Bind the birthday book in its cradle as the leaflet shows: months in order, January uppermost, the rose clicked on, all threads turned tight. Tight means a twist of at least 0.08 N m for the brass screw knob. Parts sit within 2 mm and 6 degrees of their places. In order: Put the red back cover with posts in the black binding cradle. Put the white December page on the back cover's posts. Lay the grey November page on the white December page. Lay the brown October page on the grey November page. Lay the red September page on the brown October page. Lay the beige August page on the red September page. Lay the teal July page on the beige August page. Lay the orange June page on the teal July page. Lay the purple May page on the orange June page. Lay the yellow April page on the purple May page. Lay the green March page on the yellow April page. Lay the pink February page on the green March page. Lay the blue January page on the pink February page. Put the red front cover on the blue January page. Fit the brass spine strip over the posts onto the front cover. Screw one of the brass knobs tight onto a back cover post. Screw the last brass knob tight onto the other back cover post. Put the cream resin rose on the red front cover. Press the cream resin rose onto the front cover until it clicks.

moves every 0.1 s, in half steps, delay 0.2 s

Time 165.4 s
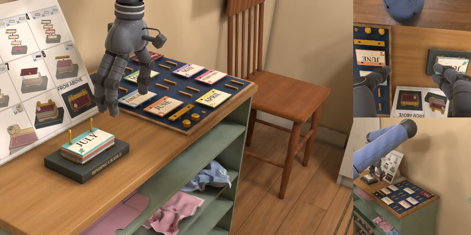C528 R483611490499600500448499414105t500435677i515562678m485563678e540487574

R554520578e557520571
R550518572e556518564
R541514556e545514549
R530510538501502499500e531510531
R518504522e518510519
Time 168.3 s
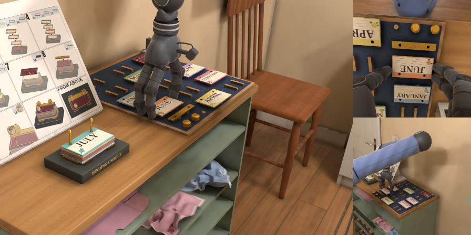C528 R500628519500600499448499415099t500439676i515560678m485560678e558498599

Rt500502501i500497501m500497501
Rt500505501i500495501m500494501
Rt500508500i500494500m500493500
hold
Rt500508500i500493500m500492500
Ri500492500
hold
Rt500508500
R501500499
R501490499
R501476496e506484497
R496458483e501472487
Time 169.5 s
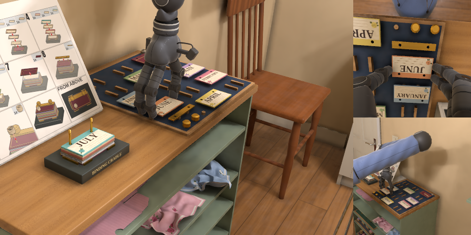C528 R500628519500600499448499415096t500440677i515558678m485558678e559498599

R491448465e492470479
R483452439e470472459
R476462419e452480446
R471464407e444480436
R471464404e446480432
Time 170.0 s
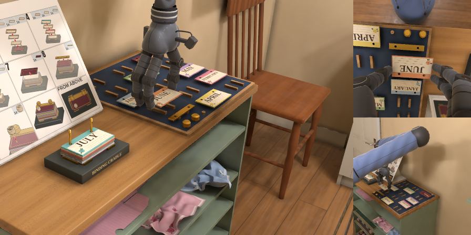C528 R498618512500600500448500415095t500440677i515558678m485558678e556491594

R469466402e447484431
R465472404e447490428
R457480405e447496425
R450488406e445502421
R446494408e446508422
